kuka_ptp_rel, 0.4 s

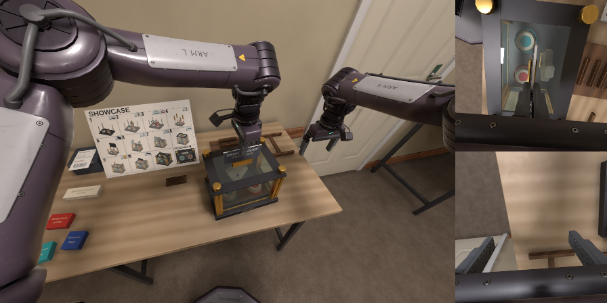R joints 110 27 -136 56 -68 34 105, 629 -322 161, 0 0 -100, -25 97 0, 110. L joints 122 -1 -119 75 -71 38 95, 523 -27 250, 0 1 -100, 94 35 0, 2. Torso joints 749. Base. Head 3 46. Camera 138 2 642, 69 4 -72, 5 -100 0

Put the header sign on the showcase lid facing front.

R: PTP_REL {A1 0.03, A2 0.05, A3 0.02, A4 0.07, A5 0.01, A6 -0.04, A7 0.01}
R: GRIP(110.0)
L: PTP_REL {A1 -1.55, A2 0.17, A3 -0.08, A4 0.53, A5 0.85, A6 -1.69, A7 0.73}
L: GRIP(0.3)
